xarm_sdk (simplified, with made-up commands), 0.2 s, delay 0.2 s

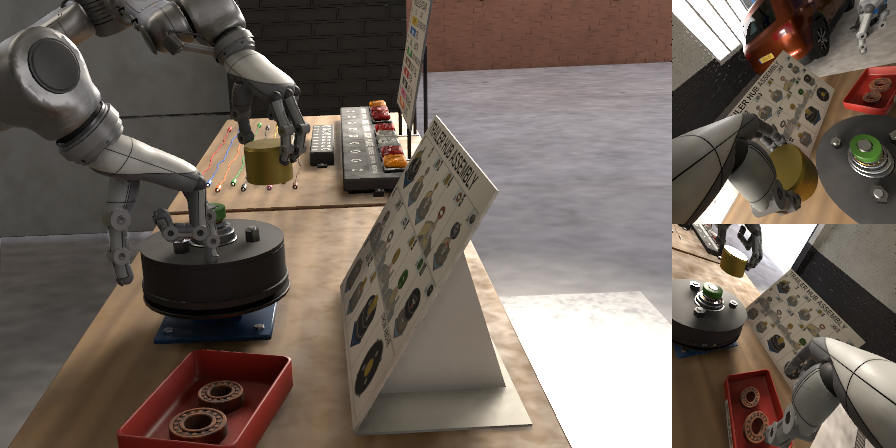R 594 -279 194, 1 0 -100, 86 50 1, 53, tips 11 4 134, 16 98 135, 7 47 80, -11 43 71. L 669 97 223, 1 0 -100, -81 58 -1, 60, tips 12 -13 134, 26 -89 135, 8 -89 135, -11 -47 60. Base. Camera 790 -1103 487, -2 95 -30, 100 1 -4
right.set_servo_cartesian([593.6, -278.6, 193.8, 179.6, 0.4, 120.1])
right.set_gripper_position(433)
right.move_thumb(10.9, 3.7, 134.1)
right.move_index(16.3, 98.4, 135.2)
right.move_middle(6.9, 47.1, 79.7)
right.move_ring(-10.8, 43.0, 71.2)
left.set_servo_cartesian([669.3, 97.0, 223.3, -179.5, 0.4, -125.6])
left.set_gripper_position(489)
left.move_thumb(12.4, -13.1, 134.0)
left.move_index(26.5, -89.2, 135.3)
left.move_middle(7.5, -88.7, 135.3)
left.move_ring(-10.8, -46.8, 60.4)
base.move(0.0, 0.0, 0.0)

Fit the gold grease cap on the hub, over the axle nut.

right.set_servo_cartesian([593.4, -279.2, 193.6, 179.6, 0.4, 120.1])
right.set_gripper_position(431)
right.move_thumb(10.7, 3.6, 134.1)
right.move_index(16.3, 98.6, 135.2)
right.move_ring(-10.8, 43.0, 71.3)
left.set_servo_cartesian([602.9, 18.6, 235.4, -179.8, 0.0, -127.9])
left.set_gripper_position(369)
left.move_thumb(16.4, -60.1, 119.9)
left.move_index(23.9, -64.3, 131.2)
left.move_middle(6.0, -65.8, 129.3)
left.move_ring(-10.8, -46.9, 60.4)
base.move(0.0, -0.1, 0.0)
